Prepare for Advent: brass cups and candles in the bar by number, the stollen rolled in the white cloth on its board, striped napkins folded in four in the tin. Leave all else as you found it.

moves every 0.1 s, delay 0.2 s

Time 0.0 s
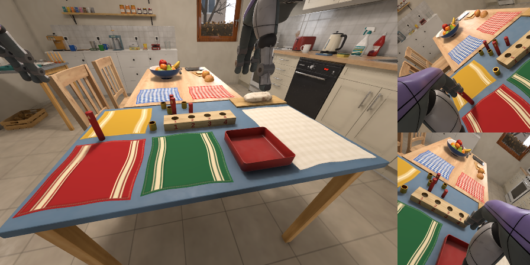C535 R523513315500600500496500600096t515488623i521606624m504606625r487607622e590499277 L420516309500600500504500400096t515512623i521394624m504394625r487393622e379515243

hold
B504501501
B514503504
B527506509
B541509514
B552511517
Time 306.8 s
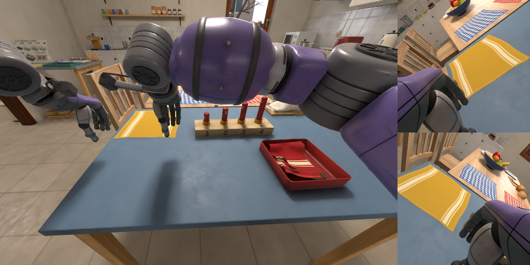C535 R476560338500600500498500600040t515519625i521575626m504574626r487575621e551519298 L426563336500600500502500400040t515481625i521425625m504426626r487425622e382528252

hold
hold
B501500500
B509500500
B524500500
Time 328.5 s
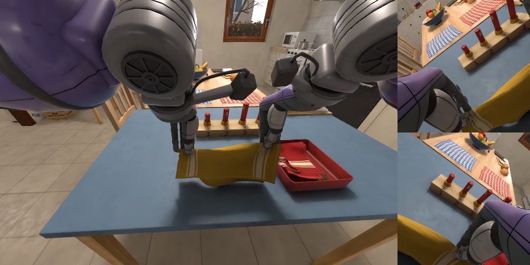C535 R538554312501600492498508600000t513539625i518551626m504551626r487547622e608525270 L494557309500600493503493400000t517456622i522443625m504445624r487448622e419510283

R500514512497500500500 L499512511497500500500
R499514514497500500500 L499512513497500500500
R499513515497500500500 L499512514497500500500
R499513515497500500500 L499512514497500500500
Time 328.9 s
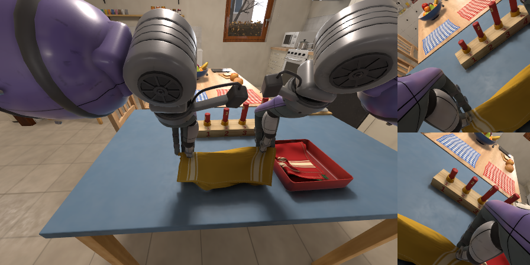C535 R538560316501599488498512599000t513539625i518551626m504551626r487547622e607528272 L494562313500599489503489401000t517456622i522443625m504445624r487448622e419514285

R499513515497500500500 L499512514497500500500
R499513515 L499512514497500500500
R500514515498500500500 L500513514498500500500
R500514513497500500500 L500512513498500500500
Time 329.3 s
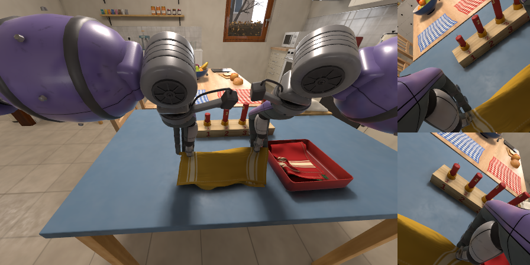C535 R537566322501599484497516599000t513539625i518551626m504551626r487547622e605530275 L494567318500599484503484401000t517456622i522443625m504445624r487448622e420518286

R499515513 L499513512498500500500e502504502
R499514513499500500500 L499514512498500500500
R500515511499500500500 L499514510
R500514509 L500512509
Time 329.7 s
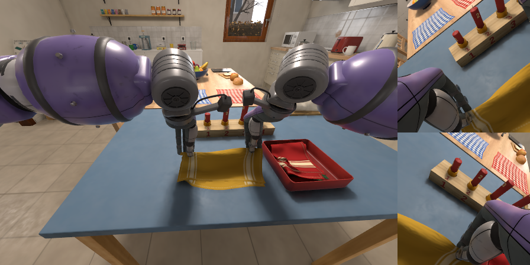C535 R537571328501598481498519598000t513539625i518551626m504551626r487547622e603533277 L493573323499598481503481402000t517456622i522443625m504445624r487448622e421520287

R499512508499500500500 L500511507499500500500
R499510506 L500509505
R500507504e500499500 L500507504
R500504502 L500504502
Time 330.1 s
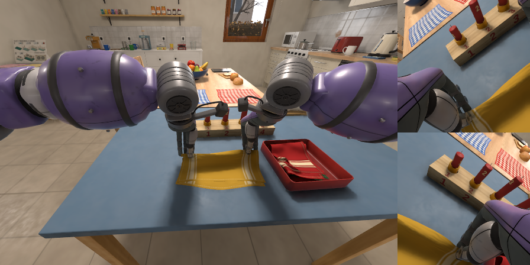C535 R537576331501598479498521598000t513539625i518551626m504551626r487547622e602535278 L493577326499598480503480402000t517456622i522443625m504445624r487448622e422523288

hold
hold
hold
R500502501 L500501501
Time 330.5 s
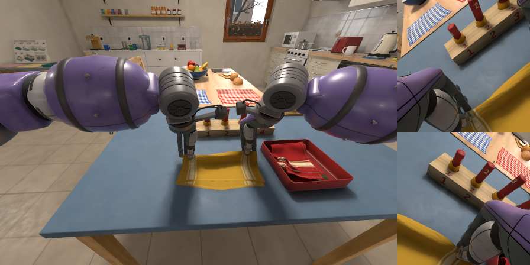C535 R537578332501598479498521598000t513539625i518551626m504551626r487547622e602534278 L493579327499598480503480402000t517456622i522443625m504445624r487448622e422524288

R500504502 L500503501
R500506502 L500506502
R500507502 L499506502
R500508503 L499506502
R500508503 L500506501
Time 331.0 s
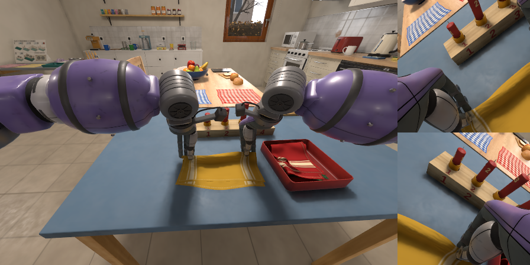C535 R537580332501598479498521598000t513539625i518551626m504551626r487547622e602535279 L493580328499598480503480402000t517456622i522443625m504445624r487448622e422525289

R500506502 L500505501
R500504501 L500503501
L500502501
hold
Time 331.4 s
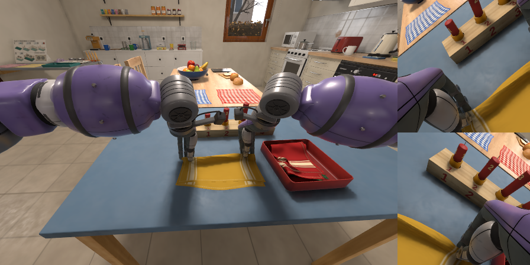C535 R537582333501598479498521598000t513539625i518551626m504551626r487547622e602537279 L493582328499598480503480402000t517456622i522443625m504445624r487448622e422526289

hold
hold
R500501501501500500500t503519493i502489496m500497498r500504501 L500500500501500499500t499494498i499507498m500499500r500497501
R500501501502500500500t502497499i503508501m499513501r498519503 L500500501t498510502i499493501m500488502r500490501
R500501502502500500500t501472500i503529502m499532501r499533502 L499499503502501499500t498528503i500480501m500476502r500472501
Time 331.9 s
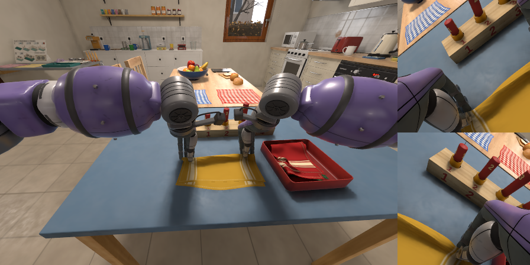C535 R537582333501598480498520598000t513539625i518552626m504551626r487548622e602537279 L493583328500598480503480402000t517457622i521443625m504445624r487448622e422526289

R500499504503500500500t501464500i502538499m500535500r500538499 L499498505503501500500t499533502i500474500r500470499
R500497505504500500500t500468499i501531498m500523499r501525497 L499497507504500500500m500482500
R500495506504500500500t500484499m501513499r502512498 L500496507504500500500m500491499
R500493506505500501500m500506499r501505499 L500493507505500500500i500497500
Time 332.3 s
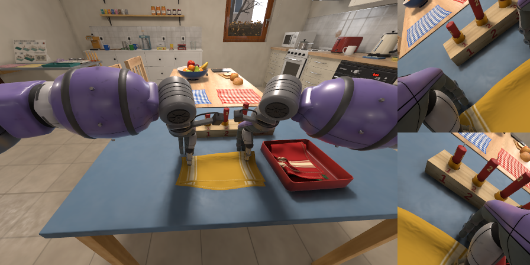C535 R537582335501599484498516599063t515508625i521587626m504585626r486587623e602537279 L493582330500599484502484401052t515486624i521419626m504421626r487417622e421526289

R499490505507500501500 L500491506507500500500
R500488503508500500500 L500488505508500500500
R500485501507500500500 L500485502507500500500
R500483499506500500500 L500482499506500501500
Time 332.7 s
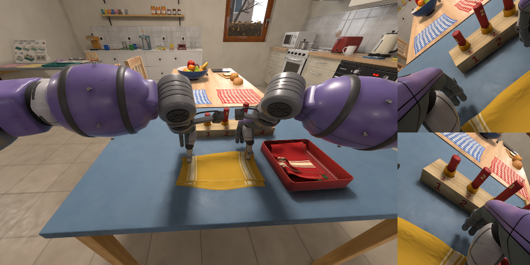C535 R537578337500600493498507600074t515502625i521591625m504591625r487592622e603536278 L493578333500600493502493400059t515490624i521416626m504416625r487415621e421525288

R500481497505500500500 L500481496505500501500e499487497
R500482493503500500500 L500482491503500500500e498486496
R500484490501501500500 L498484488
R497487488500505500500 L489484486
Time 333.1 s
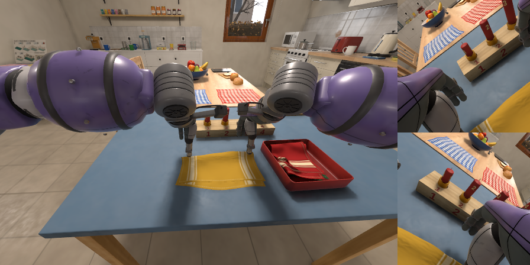C535 R537571336500600500498500600074t515502625i521591625m504591625r487592622e604534276 L493571332500600500502500400060t515490624i521416626m504416625r487415621e420520287

R493491487500509500500 L476485487
R487495487500513500500 L463486489
R484497488500516500500 L455487491
R482499489500518500500 L449489492e458501468
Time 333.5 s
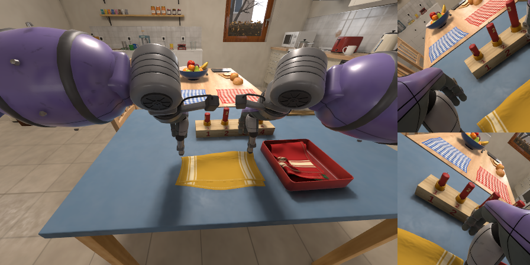C535 R534567331500600500509500600074t515502625i521591625m504591625r487592622e602531278 L484565326500600500502500400059t515490624i521416626m504416625r487415621e411518282

R481499489500519500500e474490519 L447491492e460503464
R482500490500519500500e472486518 L446492492e461505461
R482500491500520500500e471483517 L445494492e463507459
R484500493499519500500e471481514 L448494493
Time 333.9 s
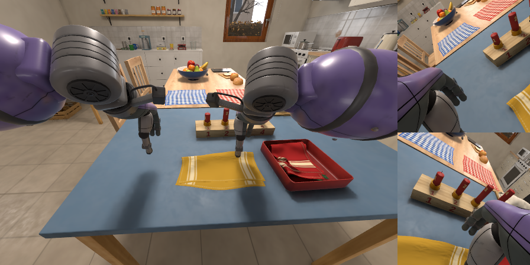C535 R527567327500600501535500594074t515502625i521591625m504591625r487592622e592528286 L463561323500600500502500400059t515490624i521416626m504416625r487415621e394520267

R486500494499519500500e473480511 L451494494
R489501495500518500500e474482509 L457495495
R491500496500518500500 L462496497
R493501497500516500500e480485504 L470499498
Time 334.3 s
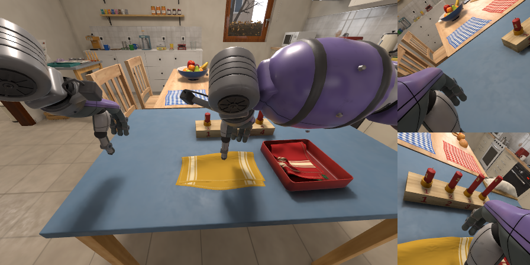C535 R521567324500600500558500581074t515502625i521591625m504591625r487592622e581520291 L443558321500600500502500400059t515490624i521416626m504416625r487415621e383523252

R495499499500513500500e484481501 L478498499
R498499499500507500500e491485499 L488500499
R499500500
R500501500
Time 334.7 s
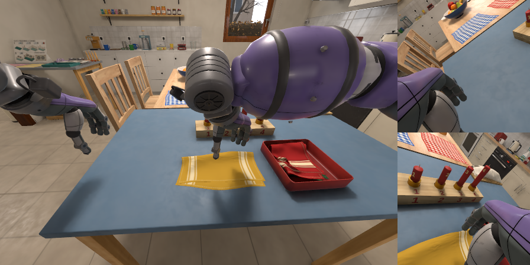C535 R519566323500600500572500569074t515502625i521591625m504591625r487592622e574514292 L433558320500600500502500400059t515490624i521416626m504416625r487415621e380525245

R500500500500500500500
hold
R500500500
R499501500500503500500
R498503500500507500500e492495501
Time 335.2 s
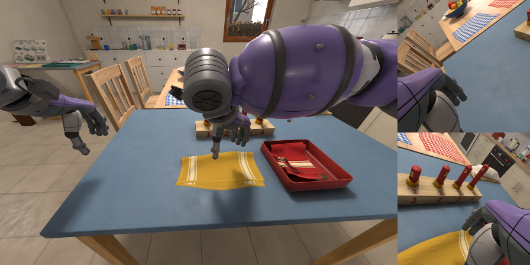C535 R519567323500600500572500569074t515502625i521591625m504591625r487592622e574515292 L433558320500600500502500400059t515490624i521416626m504416625r487415621e380526245

R498504499500511500500e489489500
R498504499500513500500e485487500
R498504499500515500500e484487500
R497504499500516500500e481487500
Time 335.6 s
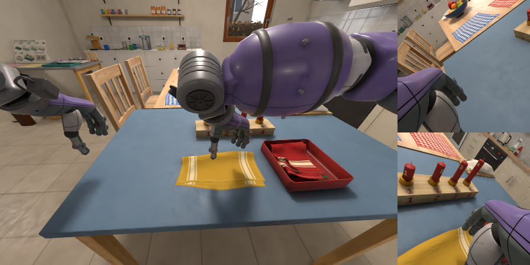C535 R518568323500600500581500559074t515502625i521591625m504591625r487592622e570511292 L433558320500600500502500400059t515490624i521416626m504416625r487415621e380526245

R497505499500517500500e482489500
R497505499500517500500e484496502
R498505500500517500500e486500503
R498506500500517499500e485498502
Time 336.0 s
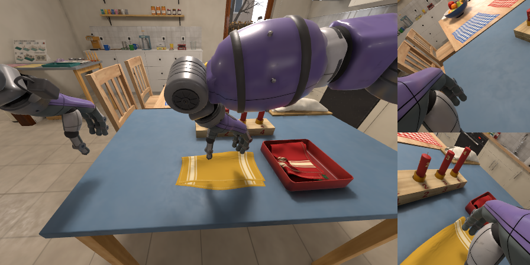C535 R517570323500600501593500538074t515502625i521591625m504591625r487592622e563507292 L433558320500600500502500400059t515490624i521416626m504416625r487415621e380526245

R498506499500517499500e484496501 L500500500
R498506499500516500500e487498501
R498510499500514500500
R497514499500511500500
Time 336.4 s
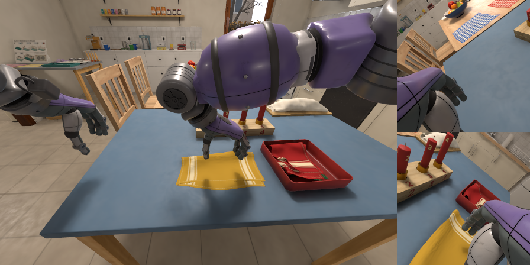C535 R516573322501600500599499514074t515502625i521591625m504591625r487592622e557507293 L433558320500600500502500400059t515490624i521416626m504416625r487415621e380526245

R498518499500507500500
R499519500
R500517500
R500514500
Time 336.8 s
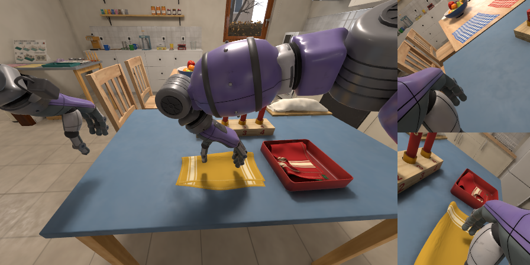C535 R516579322501600500600499503074t515502625i521591625m504591625r487592622e555510295 L433558320500600500502500400059t515490624i521416626m504416625r487415621e380526245

R500510500
R500509500
R500507500
R500506500
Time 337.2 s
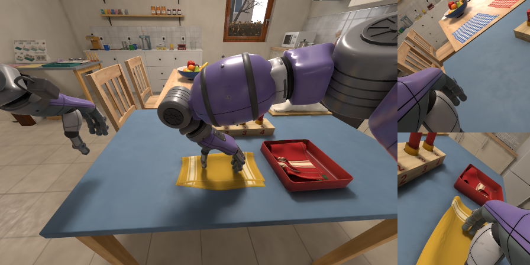C535 R515584322501600500600499504074t515502625i521591625m504591625r487592622e555513296 L433558320500600500502500400059t515490624i521416626m504416625r487415621e380526245

R500503500
R500502500
hold
hold
Rt501505500i500493500m500494500r500495500
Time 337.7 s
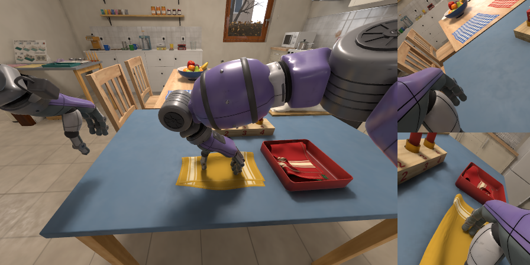C535 R515585322501600501600499504074t515502625i521591625m504592625r487592622e555514296 L433558320500600500502500400059t515490624i521416626m504416625r487415621e380526245

Rt501510500i500487500m500489500r500490500
Rt500511500i500487500m500488500r500489500
Rt500512500i500495500m500494500r500496500
Ri500497500m500495500r500495500
Rt500504500
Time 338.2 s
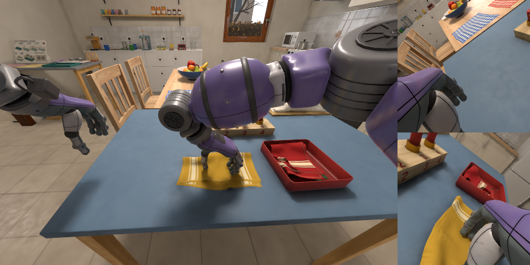C535 R515585322500600501600500504055t515509624i521578625m504581625r487581622e555514296 L433558320500600500502500400059t515490624i521416626m504416625r487415621e380526245

Rt500504500
R501503500t501500500m501500500r500498500
Rt501508499i500496500m500498500r500495500
Rt501517498i499492499m500496499
Rt502522497i499489498m500494499r500496500
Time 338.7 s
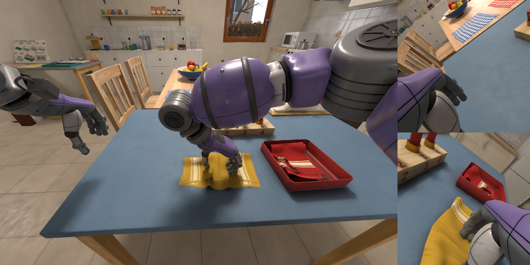C535 R515585322500600501600500504051t514512624i521577625m504579625r487577622e555514296 L433558320500600500502500400059t515490624i521416626m504416625r487415621e380526245

Ri500491498m500494499r500496500
Rt501507499i500495500m500495500r500494500
Rt500499501m500496501r500494500
Rt499496501i500500501m500497501r500494500
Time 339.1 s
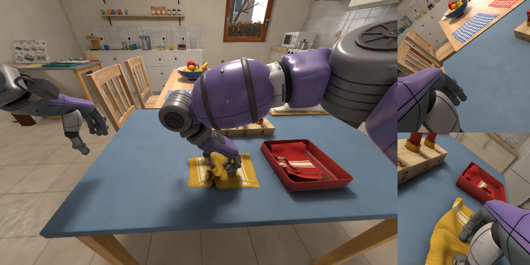C535 R516585322501600501600499504023t516531622i521566623m504573624r487572622e555514296 L433558320500600500502500400059t515490624i521416626m504416625r487415621e380526245

Rt499496502m500497501r500496500
Rt499496501r500497500
Rt499496501r500498500
Rm500498500r500497500
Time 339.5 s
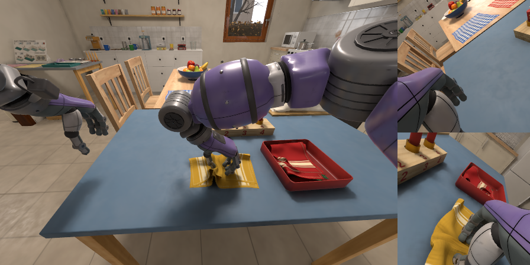C535 R516585322501600501600499504023t516529623i521566624m504569625r487564622e554514296 L433558320500600500502500400059t515490624i521416626m504416625r487415621e380526245

Ri500500501
Rt500499500i500498500m500498500
Rt500505499i500495499m500497499
Rt501511497i500492498m500495499
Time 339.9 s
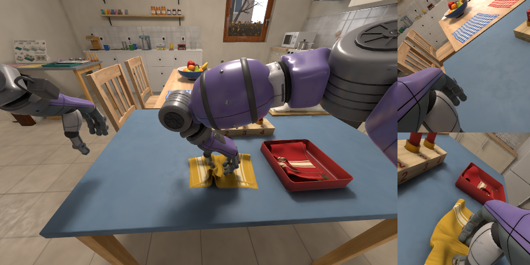C535 R516585322501600501600499504024t516528623i521565625m504568625r487562622e554514296 L433558320500600500502500400059t515490624i521416626m504416625r487415621e379526245

Rt501513497i500492498m500495499
Rm500496500r500499500
Rt500508498i500495499m500496500r500498500
Rt500507498i500494499m500497500r500497500
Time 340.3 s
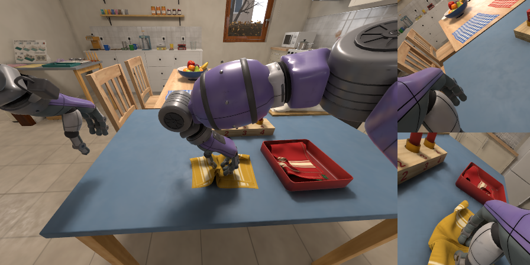C535 R515585322501600501600499504010t516536622i521559624m504563624r487561622e554514296 L433558320500600500502500400059t515490624i521416626m504416625r487415621e380526245

Rt500508498m500497499
Ri500495499m500497500r500497500
Rt500506499i500495499m500497500
Rm500497500r500498499
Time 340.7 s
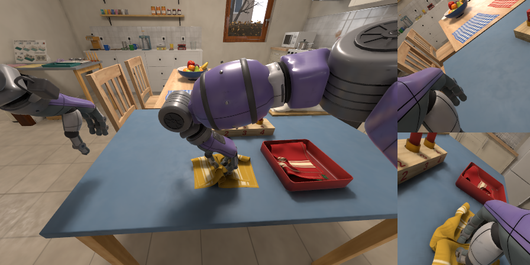C535 R516585322501600501600499504003t516540621i521556624m504560624r487558622e554514296 L433558320500600500502500400059t515490624i521416626m504416625r487415621e380526245

Rt500507498i500494498m500497499r500498499
Rt500508497i499493498m500496499r500497500
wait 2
Ri500493498m500496499
Rt501509497r500499500
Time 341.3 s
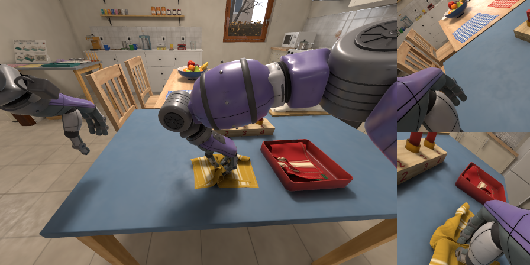C535 R516585322501600501600499504002t516540622i520556624m504558624r487554622e554514296 L433558320500600500502500400059t515490624i521416626m504416625r487415621e380526245

Ri500492497
R500500500m501496499r500498500
R500497500t500510497
R500494500
R500491499
R500489500i500491497
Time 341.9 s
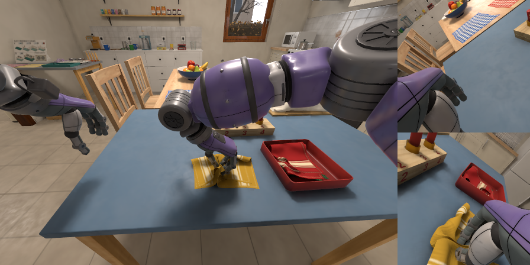C535 R516584322501600500600499504001t516540622i521556624m504556624r487553622e555513296 L433558320500600500502500400059t515490624i521416626m504416625r487415621e380526245

R500488500t500511496
R500487500m500497499
R500485500m500496499r500499499
R500486500t500511496
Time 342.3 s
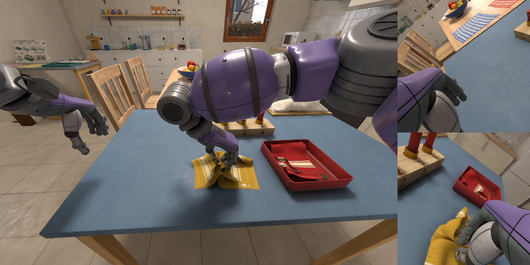C535 R516579322501600500600499504001t516540622i521555625m504556625r487553622e555511295 L433558320500600500502500400059t515490624i521416626m504416625r487415621e380526245

R500487500i499491497
R500489500t500512496r500499500
R500491500
R500496500i499490497
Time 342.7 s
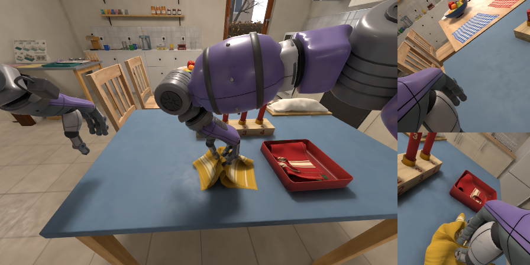C535 R516574322501600500600499504001t517539623i521555625m504555625r487552621e556508294 L433558320500600500502500400059t515490624i521416626m504416625r487415621e380526245

Rm500496498r500498500
Rt500513495
R499500500i499490496
hold
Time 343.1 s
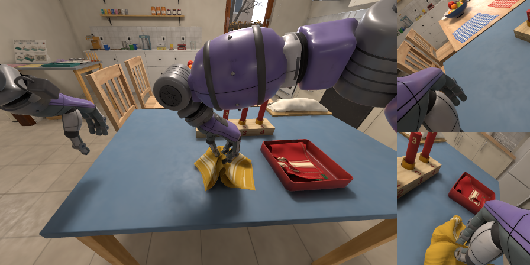C535 R516573322501600500600499504001t517539623i521555626m504555624r487551622e556508294 L433558320500600500502500400059t515490624i521416626m504416625r487415621e380526245

hold
R500499500
R500495500
R500490500
R501484500500498500500
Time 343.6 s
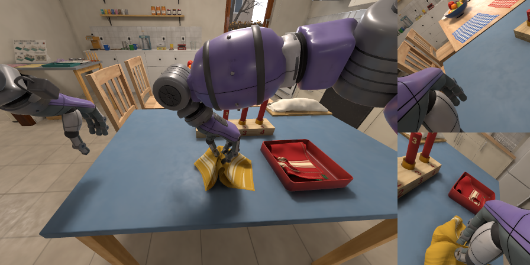C535 R515572322501600500600499504001t516539623i521555625m504555624r487550622e556507294 L433558320500600500502500400059t515490624i521416626m504416625r487415621e380526245

R501480500500497500500
R500478500500495500500e502486493
R500476500500493500500e502484492
R501476500500491500500
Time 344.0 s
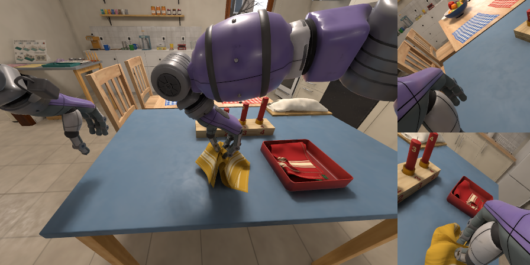C535 R516566322501600500600499507001t516539623i521555625m504555624r487550622e556503292 L433558320500600500502500400059t515490624i521416626m504416625r487415621e380526245

R503477500500489500500
R506480500500486500500
R508482500500483500500
R511485501500482500500
